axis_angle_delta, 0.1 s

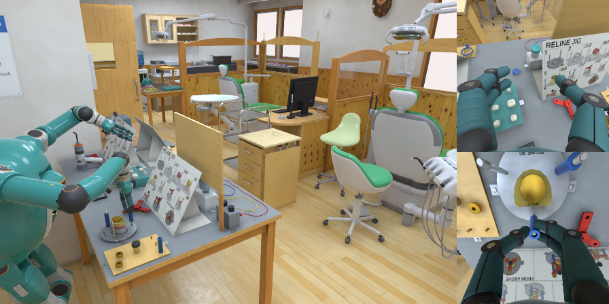R 463 -151 92, 5 1 -100, -31 95 -1, 5, tips 0 -12 145, 12 9 146, -12 12 146. L 485 215 312, 82 -5 -57, -3 -100 5, 73, tips 0 46 145, 12 -45 147, -12 -44 147. Base. Camera 549 -1422 801, 26 90 -35, 96 -28 -1

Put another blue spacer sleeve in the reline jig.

right position: -0.1 0.0 -2.0; rotation: 0.75 0.35 0.56 0.1; gripper: 0.0; thumb: 0.0 1.3 -0.6; index: 0.0 -1.0 -0.5; middle: 0.0 -1.1 -0.5
left position: 0.0 0.0 0.0; gripper: 7.4; thumb: 0.0 0.1 0.0; index: 0.0 -0.1 0.0; middle: 0.0 0.0 0.0
base: 0.0 0.0 0.0
